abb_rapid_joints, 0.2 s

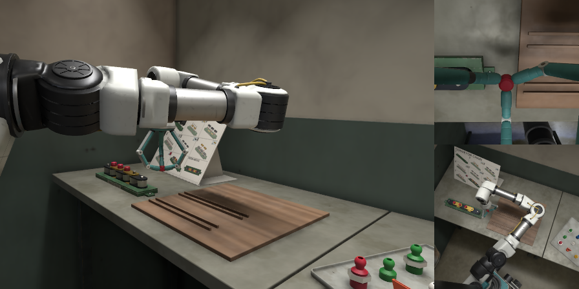R joints -49 86 68 116 -87 102 32, 372 -426 65, -1 0 -100, -99 15 1, 16, tips 0 -15 167, 12 7 167, -13 7 167. Torso joints 257. Base. Camera -530 -242 285, 92 -37 -13, -37 -93 2
MoveAbsJ [-48.9,86.2,67.7,116.3,-86.8,102.0,32.0], vmax, fine, tool0;
g_MoveTo 15.7;
Set_thumb [0.0,-14.5,166.8];
Set_index [12.1,7.0,166.8];
Set_middle [-12.5,6.6,166.9];
Set_torso [257.5];
Set_base [0.0,0.0,0.0];

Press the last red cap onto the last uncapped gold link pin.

MoveAbsJ [-50.4,98.8,64.0,109.8,-83.6,94.3,36.5], vmax, fine, tool0;
g_MoveTo 0.8;
Set_thumb [0.0,-9.7,164.1];
Set_index [4.6,3.2,162.8];
Set_middle [-5.7,2.6,163.4];
Set_base [0.0,-0.1,0.0];
